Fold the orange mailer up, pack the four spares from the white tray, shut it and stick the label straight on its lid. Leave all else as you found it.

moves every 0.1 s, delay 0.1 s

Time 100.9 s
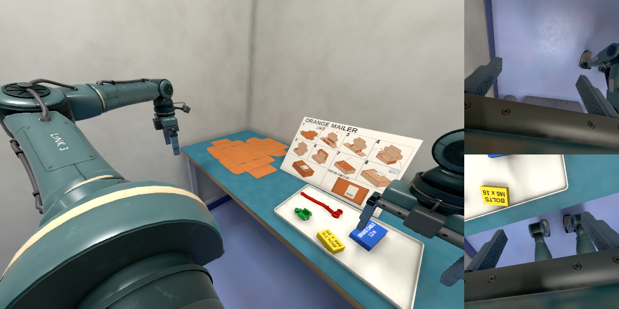C527 R578574294500600500555500417110e596530222 L438562389500600501556500417110e411513319 E556527

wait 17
R500498500 L500498500
R500494500e500494500 L500494500e500494500
R500488500e500488500 L500489500e500488500
R500483500e500482500 L500483500e500482500
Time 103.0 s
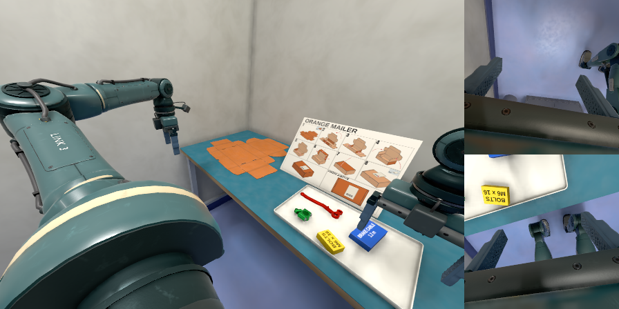C527 R578574294500600500555500417110e596531222 L438562389501600501556500417110e411514319 E556527

R500479500e500479500 L500478500e500479500
R500473500e499476500 L500473500e500477500
R500474500e499476500 L500474500e500477500
R500476500e500477500 L500476500e500477500
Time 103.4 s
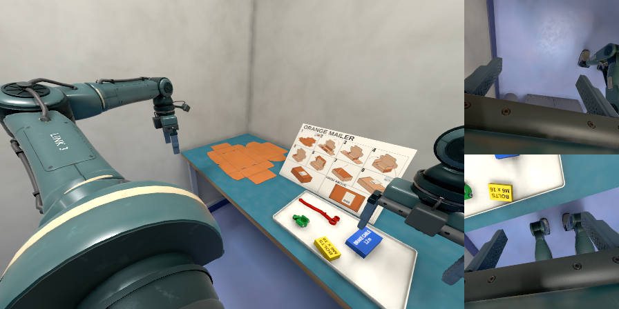C527 R578573294500600501555500417110e596531222 L438561389501600501556500417110e411514319 E556527

R500477500e500477500 L500478500e500477500
R500478500e500478500 L500478500e500478500
R500478500e500478500 L500478500e500478500
R500478500e500477500 L500477500e500477500
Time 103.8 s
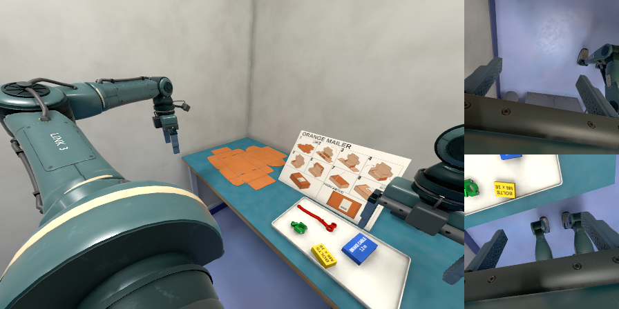C527 R578573294500600500555500417110e596531222 L438561389501600501556500417110e411514319 E556527

R500477500e500477500 L500478500e500477500
R500478500e500478500 L500478500e500478500
R500478500e500478500 L500478500e500478500
R500479500e500479500 L500479500e500478500
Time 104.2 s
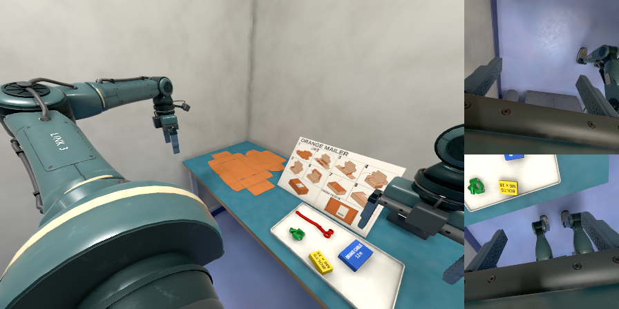C527 R578573294500600500555500417110e596531222 L438561389500600501556500417110e411514319 E556527

R500478500e500478500 L500479500e500478500
R500478500e500478500 L500479500e500478500
R500478500e500478500 L500478500e500478500
R500479500e500479500 L500478500e500478500
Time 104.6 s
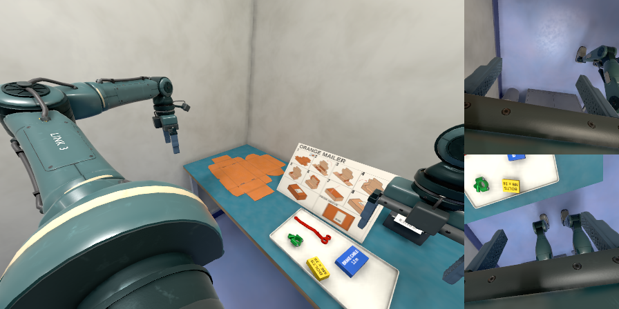C527 R578573294500600500555500417110e596531222 L438561389500600501556500417110e411514319 E556527

R500480500e500479500 L500480500e500479500
R500484500e501481500 L500484500e499480500
R500489500e501486500 L500489500e499485500
Le500492500
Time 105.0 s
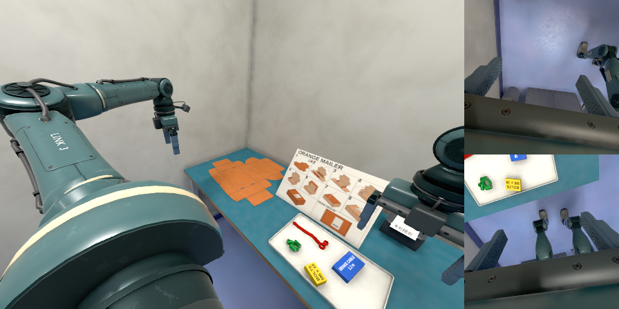C527 R578574294500600500555500417110e596531222 L438562389500600500556500417110e411514319 E556527

hold
hold
hold
hold
R503514482501503500500 L521510490500501500500
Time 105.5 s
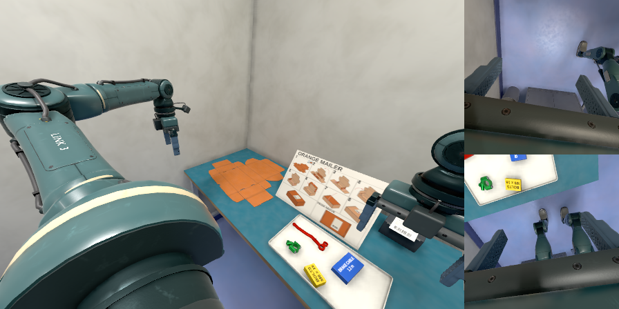C527 R578575294500600500555500417110e596531222 L438563389500600500556500417110e411513319 E556527

R506530465501505501500 L542521481499503500500
R509540455501506501500 L553526475499504500500
R509538456501506501500 L552524476499504499500
R506538457501507501500e516517456 L551526477499504499500
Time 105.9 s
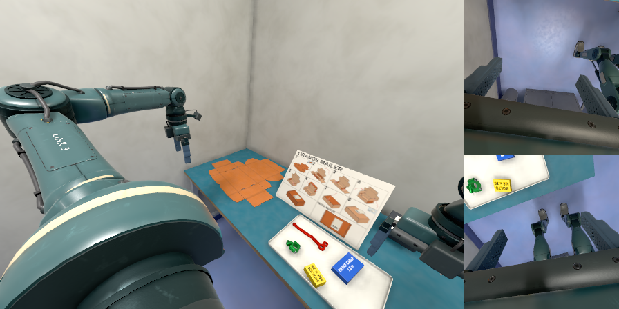C527 R580585283500600502550502414110e603537211 L452569383500600500553500415110e411514320 E556527

R506538457501507501500 L551526477499503499500
R508538456501506501500 L553527476499503499500
R508538457501506501500 L552526477499504499500
R507539457501507501500 L552526477499504499500
